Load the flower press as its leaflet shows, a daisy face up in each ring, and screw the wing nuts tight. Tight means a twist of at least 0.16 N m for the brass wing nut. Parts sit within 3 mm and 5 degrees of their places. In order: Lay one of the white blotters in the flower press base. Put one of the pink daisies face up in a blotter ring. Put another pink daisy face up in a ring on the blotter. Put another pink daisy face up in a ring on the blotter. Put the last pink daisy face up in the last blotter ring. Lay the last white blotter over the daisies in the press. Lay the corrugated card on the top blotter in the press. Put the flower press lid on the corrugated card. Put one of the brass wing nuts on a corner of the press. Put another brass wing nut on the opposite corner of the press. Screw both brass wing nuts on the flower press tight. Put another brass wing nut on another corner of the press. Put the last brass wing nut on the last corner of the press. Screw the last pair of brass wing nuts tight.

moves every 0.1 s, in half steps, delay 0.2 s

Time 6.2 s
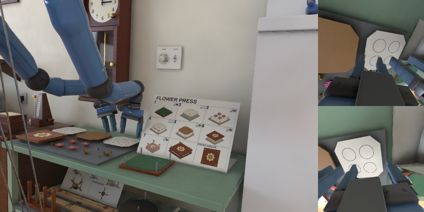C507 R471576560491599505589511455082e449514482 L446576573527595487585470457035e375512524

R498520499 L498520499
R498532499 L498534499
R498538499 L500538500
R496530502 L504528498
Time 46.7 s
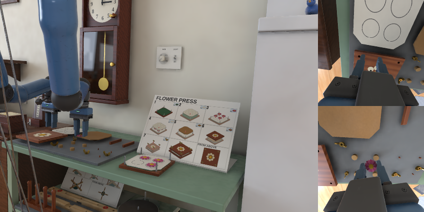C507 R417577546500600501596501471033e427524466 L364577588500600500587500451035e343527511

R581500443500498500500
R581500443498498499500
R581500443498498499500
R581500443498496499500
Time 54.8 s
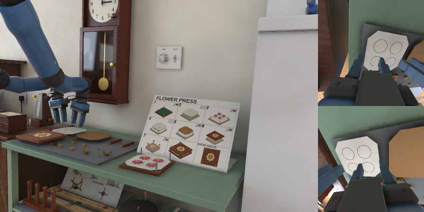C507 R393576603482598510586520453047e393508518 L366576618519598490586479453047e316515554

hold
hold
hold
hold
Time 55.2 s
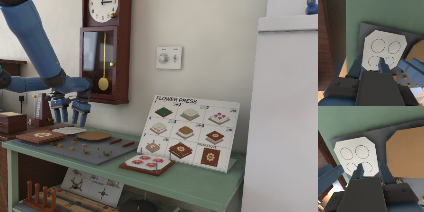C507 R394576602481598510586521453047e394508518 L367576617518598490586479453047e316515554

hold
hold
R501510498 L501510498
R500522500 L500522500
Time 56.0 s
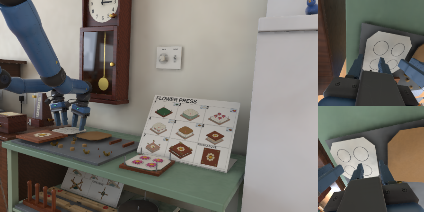C507 R394582602482598510586521453047e393507519 L367582617518598490586479453047e316515554

R491506506 L509506494
R489498504 L508500493
R492490504 L505490496
R494480501 L504480495
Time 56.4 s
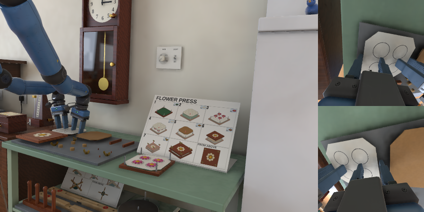C507 R393585603482598510586521453047e393505521 L368585616518598490586479453047e317515555

R492464494 L498466489
R488456486 L494456481
R484466481 L492466477
R484482481 L491482478
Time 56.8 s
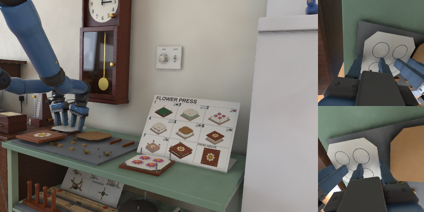C507 R392580602482598510586520453048e392507519 L368580615518598491586480453047e316516553

R488492489 L495492486
hold
hold
hold
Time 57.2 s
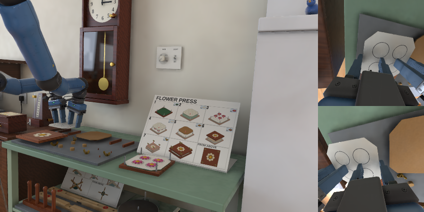C507 R390576599482598510586520453048e391511514 L366576612518598491586480453048e314519549

hold
B500498500
B500496500
B500495500
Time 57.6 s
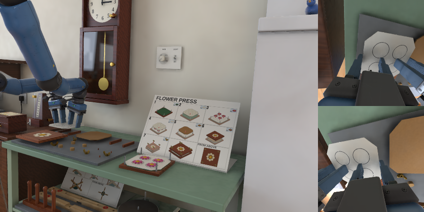C507 R390576599482598510586520453048e391511514 L366576612518598490586480453048e314519549

L505498496 B500494500
B500492500
B500491500
B500491500
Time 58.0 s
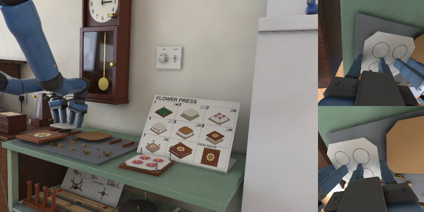C507 R392576598482598510586520453048e393511513 L368576610518598490586480453048e316519548

B500491500
B500490500
B500490500
B500490500
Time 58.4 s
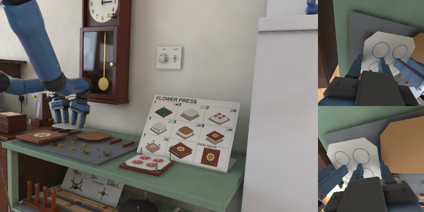C507 R396576595482598510586520453048e396511511 L372576608518598490586480453048e319519546

B500490500
B500491500
B500492500
B500493500
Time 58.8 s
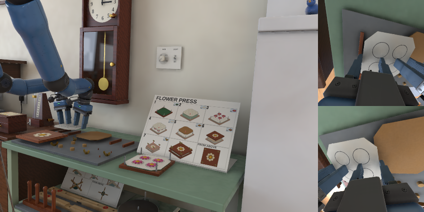C507 R400576593482598510586520453048e400511509 L376576606518598490586480453048e323519544

B500494500
B500496500
B500497500
hold
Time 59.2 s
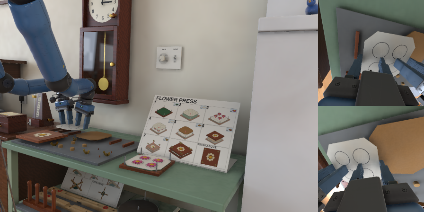C507 R402576592482598510586520453048e403511507 L379576605518598490586480453048e326519542

B500496500
B500486500
B500472500
B500459500
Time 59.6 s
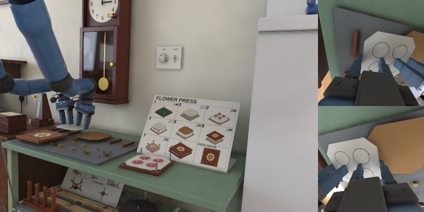C507 R403576591482598509586520453048e404511507 L380576604518598490586480453048e327519542

B500450500
B500445500
B500445500
B500450500
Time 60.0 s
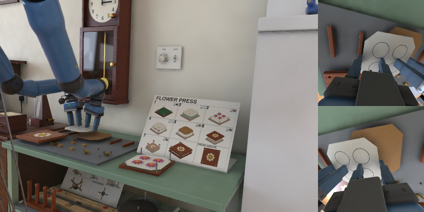C507 R420576582482598510586520453048e419511499 L396576595518598490586480453048e342519534

B500459500
B500472500
B500485500
hold
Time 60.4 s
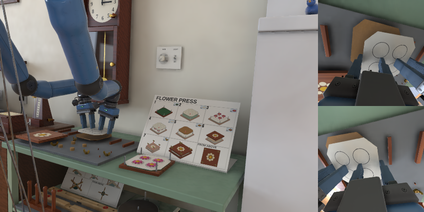C507 R439576572482598510586521453048e438511488 L416576584517598491586480453048e361519523

hold
hold
hold
hold
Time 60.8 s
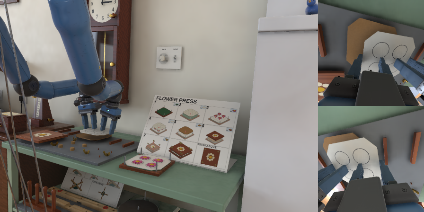C507 R440576571482598510586520453048e442511486 L416576584518598490586480453048e365519521

hold
hold
hold
hold
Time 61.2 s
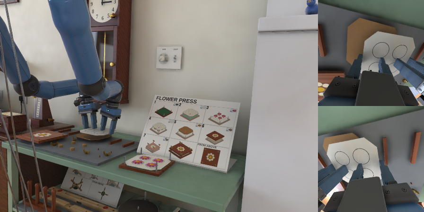C507 R441576571482598510586520453048e442511486 L417576584517598491586480453048e365519521

hold
hold
hold
R505498486 L512498484
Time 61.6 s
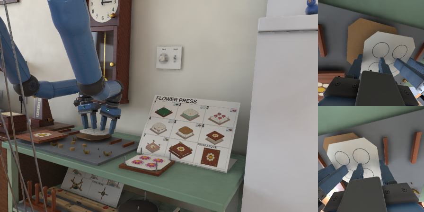C507 R440576571482598510586520453048e442511486 L417576584518598490586480453048e365519521

R516498472 L521498468
R531500449502498501500 L538498443
R545498427 L552498421498498499500
R555498414500498503500 L560498410
